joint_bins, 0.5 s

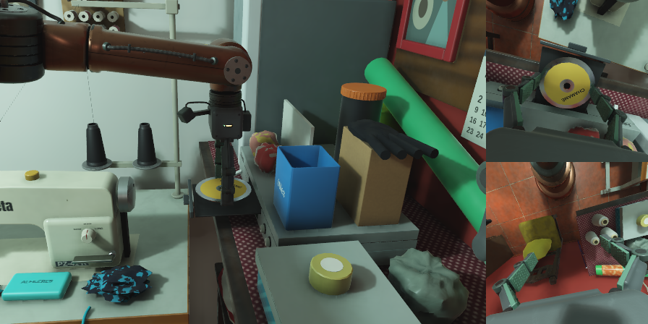R joints 115 39 -81 76 -63 97 -118, 510 20 354, 0 0 -100, 0 100 0, 138. L joints 31 91 -35 79 94 -83 -4, 468 727 73, 0 0 -100, 2 100 0, 115. Torso joints 446. Camera 361 -33 464, 17 90 -40, 98 -17 4

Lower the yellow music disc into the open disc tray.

128 128 128 128 128 128 128 255 131 120 126 122 123 128 127 203 128
